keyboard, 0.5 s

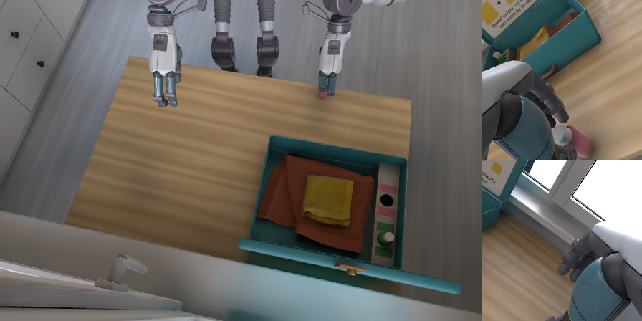R -217 865 560, -3 98 -18, -12 -18 -98, 65, tips 21 16 153, 30 101 155, 6 101 155. L 228 1027 683, 9 100 -1, 13 0 99, 35, tips 22 -31 153, 30 -85 154, 6 -88 154. Camera 1873, -4 93 37, 100 4 0

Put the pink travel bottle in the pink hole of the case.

L> x11 thumb 0 -5 0 index 0 5 0 middle 0 4 0
